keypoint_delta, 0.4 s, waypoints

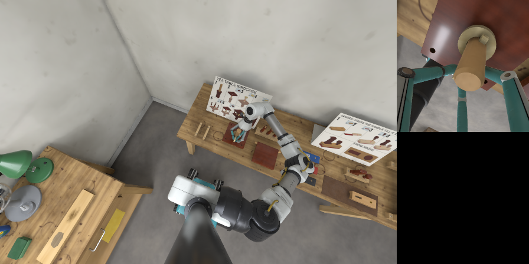R 259 1049 351, -17 94 -29, 92 5 -39, 5, tips 0 -15 199, 4 3 199, -7 2 198. Base. Camera 1983, 0 93 36, 100 0 0

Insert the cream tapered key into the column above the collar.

R500500501496500500504500497t500499500i502501500m498501500 B500500500
